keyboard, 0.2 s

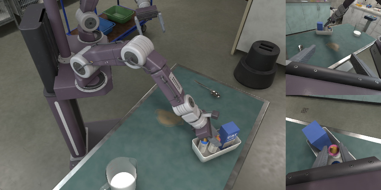R 313 826 531, 63 77 -6, -9 0 -100, 35. L 50 633 1063, 25 46 -85, -97 10 -23, 110. Camera 929, 0 72 69, 100 0 0

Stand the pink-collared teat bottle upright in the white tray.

R> d1 f11 w1 x5
